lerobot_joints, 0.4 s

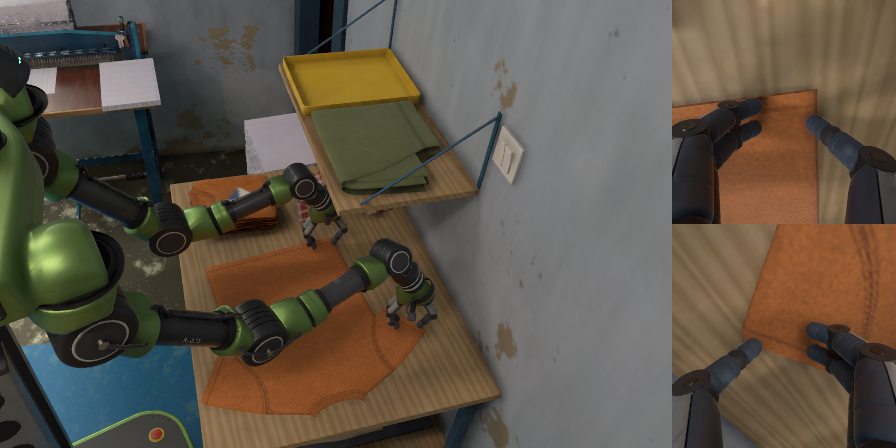R joints -4 41 59 153 70 45, 758 -224 867, 1 0 -100, -79 62 -1, 41, tips 0 -29 145, 12 28 147, -12 28 147. L joints -7 33 72 10 -66 165, 719 120 861, 0 0 -100, 93 -37 0, 41, tips 0 29 145, 12 -28 146, -12 -28 146. Torso joints 588. Base. Camera 78 -849 2057, 41 59 -70, 85 -52 6
{"right_j1.pos": -3.8, "right_j2.pos": 41.0, "right_j3.pos": 58.7, "right_j4.pos": 152.5, "right_j5.pos": 69.5, "right_j6.pos": 44.6, "right_grip.pos": 32, "right_thumb_x.pos": 0.0, "right_thumb_y.pos": -29.4, "right_thumb_z.pos": 145.2, "right_index_x.pos": 11.5, "right_index_y.pos": 28.4, "right_index_z.pos": 146.8, "right_middle_x.pos": -11.5, "right_middle_y.pos": 28.4, "right_middle_z.pos": 146.8, "left_j1.pos": -7.4, "left_j2.pos": 32.7, "left_j3.pos": 72.3, "left_j4.pos": 10.2, "left_j5.pos": -66.1, "left_j6.pos": 164.5, "left_grip.pos": 32, "left_thumb_x.pos": 0.0, "left_thumb_y.pos": 29.5, "left_thumb_z.pos": 144.9, "left_index_x.pos": 11.5, "left_index_y.pos": -28.3, "left_index_z.pos": 146.3, "left_middle_x.pos": -11.5, "left_middle_y.pos": -28.3, "left_middle_z.pos": 146.3, "t1.pos": 587.8, "forward.pos": 0.0, "left.pos": 0.0, "turn_left.pos": 0.0}

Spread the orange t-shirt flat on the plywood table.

{"right_j1.pos": -3.8, "right_j2.pos": 41.0, "right_j3.pos": 56.9, "right_j4.pos": 152.2, "right_j5.pos": 67.9, "right_j6.pos": 45.6, "right_grip.pos": 32, "right_thumb_x.pos": 0.0, "right_thumb_y.pos": -29.7, "right_thumb_z.pos": 145.3, "right_index_x.pos": 11.5, "right_index_y.pos": 28.4, "right_index_z.pos": 146.1, "right_middle_x.pos": -11.5, "right_middle_y.pos": 28.4, "right_middle_z.pos": 146.1, "left_j1.pos": -7.5, "left_j2.pos": 32.5, "left_j3.pos": 70.7, "left_j4.pos": 10.3, "left_j5.pos": -64.3, "left_j6.pos": 164.2, "left_grip.pos": 32, "left_thumb_x.pos": 0.0, "left_thumb_y.pos": 29.5, "left_thumb_z.pos": 145.9, "left_index_x.pos": 11.5, "left_index_y.pos": -28.5, "left_index_z.pos": 146.3, "left_middle_x.pos": -11.5, "left_middle_y.pos": -28.5, "left_middle_z.pos": 146.3, "t1.pos": 587.6, "forward.pos": 0.0, "left.pos": 0.0, "turn_left.pos": 0.0}
